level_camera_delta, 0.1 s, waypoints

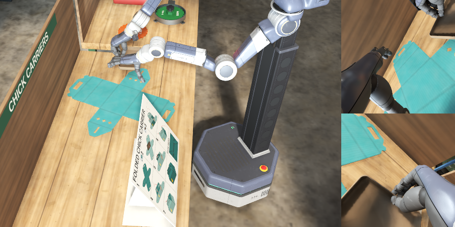R -224 1278 1713, 0 100 0, -100 0 -5, 0, tips 15 37 124, 21 51 126, 4 51 124, -13 49 121, -27 49 109. L -161 1193 1459, -22 97 -13, 85 12 -51, 96, tips 15 36 107, 21 -130 107, 4 -131 108, -13 -131 104, -31 -125 83. Base. Camera 2199, 2 70 71, 100 -3 0

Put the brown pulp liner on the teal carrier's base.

R500500500500501500501t501512496i499490496m500498499r500498500l499500500 L520589479515483481500t500501500i500500500m500500500r500500500l501500501 B500500500
